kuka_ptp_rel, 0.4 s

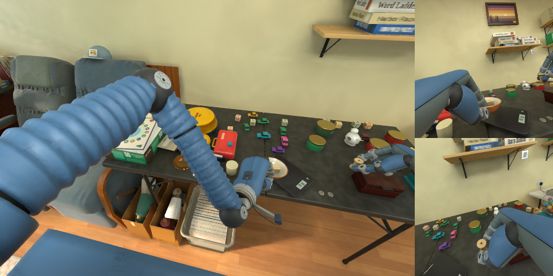R joints 123 29 -19 100 -62 43 76, 718 -502 189, 29 58 -76, 89 -45 0, 11, tips 26 49 197, 29 99 200, 11 73 101, -19 69 90. L joints 91 -3 39 109 -3 87 -15, 619 -147 137, 51 -47 -72, -84 -8 -54, 0, tips 26 -64 197, 31 -88 200, 11 -72 101, -19 -69 90. Torso joints 322. Camera 104 13 764, 74 17 -66, 21 -98 -1

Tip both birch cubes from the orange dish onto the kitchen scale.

R: PTP_REL {A1 0.25, A2 -0.06, A3 -0.09, A4 0.16, A5 -0.03, A6 -0.06, A7 0.04}
R: GRIP(0.0)
L: PTP_REL {A1 -1.12, A2 -2.69, A3 4.28, A4 -6.90, A5 2.84, A6 -12.18, A7 1.94}
SET_torso({t1 -1.5})
